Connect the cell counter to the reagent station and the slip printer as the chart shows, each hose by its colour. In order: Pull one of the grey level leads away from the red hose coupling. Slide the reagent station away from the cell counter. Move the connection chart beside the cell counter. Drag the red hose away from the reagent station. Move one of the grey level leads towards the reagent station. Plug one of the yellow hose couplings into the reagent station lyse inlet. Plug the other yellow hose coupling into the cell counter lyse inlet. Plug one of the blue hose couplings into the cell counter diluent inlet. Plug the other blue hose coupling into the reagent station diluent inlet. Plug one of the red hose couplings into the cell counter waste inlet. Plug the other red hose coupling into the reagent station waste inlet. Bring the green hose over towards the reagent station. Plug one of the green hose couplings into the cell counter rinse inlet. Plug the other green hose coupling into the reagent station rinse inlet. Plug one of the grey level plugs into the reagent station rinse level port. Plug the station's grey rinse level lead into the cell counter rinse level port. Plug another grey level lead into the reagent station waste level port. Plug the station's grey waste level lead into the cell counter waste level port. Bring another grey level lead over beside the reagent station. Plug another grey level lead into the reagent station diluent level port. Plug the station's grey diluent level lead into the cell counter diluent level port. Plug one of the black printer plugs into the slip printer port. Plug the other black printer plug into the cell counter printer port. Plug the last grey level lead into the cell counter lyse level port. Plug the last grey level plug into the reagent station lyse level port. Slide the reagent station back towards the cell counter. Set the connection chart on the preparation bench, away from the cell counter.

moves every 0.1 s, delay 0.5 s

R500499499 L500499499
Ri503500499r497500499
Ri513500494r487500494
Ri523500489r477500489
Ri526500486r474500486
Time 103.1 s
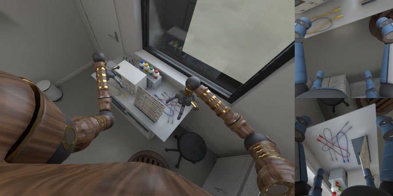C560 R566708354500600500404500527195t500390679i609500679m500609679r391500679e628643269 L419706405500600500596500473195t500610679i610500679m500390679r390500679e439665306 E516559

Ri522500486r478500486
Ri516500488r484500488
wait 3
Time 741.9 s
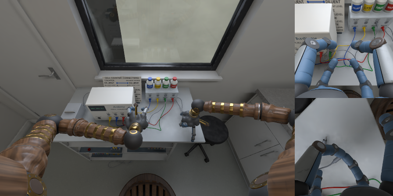C551 R579720357500600500402500482000t500492663i615500677m500507663r384500677e650597302 L485666353500557582571442540056t500538679i538500679m500462679r462500679e384628314 E500550

R494482494498517508500t500510492m500485488
R492482495498517508500t500512490m500482485
R492485495497516508500t500513488m500480482e506505486
R492488496497516508500t500515487m500477479e505505487
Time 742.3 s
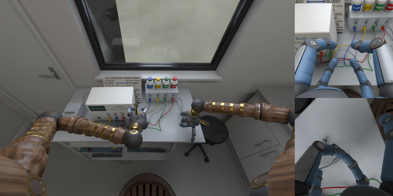C551 R579719357499600500401499483000t500492663i615500677m500507663r384500677e651597300 L485666353500557582571442541056t500538679i538500679m500462679r462500679e384628315 E500550

R492490497496517507500t500517485m500475476
R491490497496516507500t500518483m500473473
R491491497496516508500
R491491497495516508500t500517484m500474475
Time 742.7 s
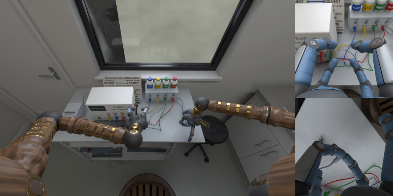C551 R575712355488599499401488508000t500492663i615500677m500507663r384500677e655599292 L485666353500557582571442541056t500538679i538500679m500462679r462500679e383628315 E500550

R490492497494516507500t500515487i502500499m500477479r498500499
R490492498494516507500t500512489i504500498m500481483r496500498
R491491499494515507500t500510491i507500497m500484486r494500497
R491492499493515507500t500511491i508500497m500483486r493500496e499509493
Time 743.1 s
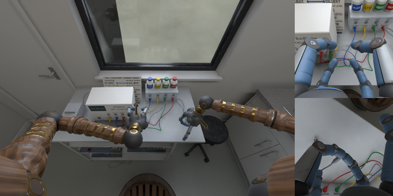C551 R572708354476597497408479534000t500493663i615500677m500507663r384500677e657602286 L485666353500557582571442541056t500538679i538500679m500462679r462500679e384628315 E500550

R492493500493515507500t500511490i507500497m500483485r493500497e499509494
R492494500492515508500t500512490m500482484e498511493
R492494500492515508500
R493494501492515507500t500513489m500481483
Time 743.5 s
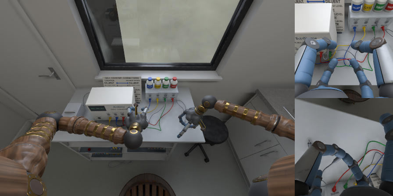C551 R568704354465594496422473557000t500493663i617500676m500507663r382500676e658607281 L485666353500557582571442541056t500538679i538500679m500462679r462500679e383628315 E500550

R493494501491514507500t500513488m500480482
R493494501490514507500i499500501m500479481
R493495502490514507500
R492495502490513507500t500514487i498500501m500478480r501500500
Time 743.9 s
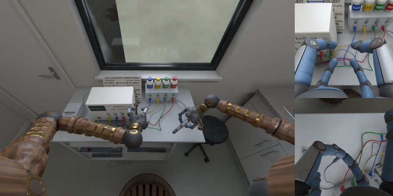C551 R564701354454588494441474576000t500493663i625500672m500507663r374500672e657611277 L485666353500557582571442541056t500538679i538500679m500462679r462500679e384628315 E500550

R493494503489513506500t500515487i498500501m500477479
R493494504489513506500t500515486i498500501m500477478r502500501e496506502 L500500499
R494495504489512507500t500516485i497500501m500476477r504500502e495507502 L507503498501499496500
R495495505489512507500 L514506497503498491500
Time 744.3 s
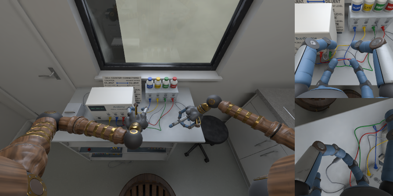C551 R561699355444582494462481591000t500493663i625500673m500507663r374500672e656616274 L485666353500557582571442541056t500538679i538500679m500462679r462500679e383628315 E500550

R495495505488512507500i497500501m500475476r504500502 L518507496504497488500
R494495506487511507500t500517484i498500501m500474475r503500501 L519508496504497487500
R494496507487511506500 L518507497504497486500
R494496507487511506500t500518483i498500501m500473473r503500501 L516507497504497485500
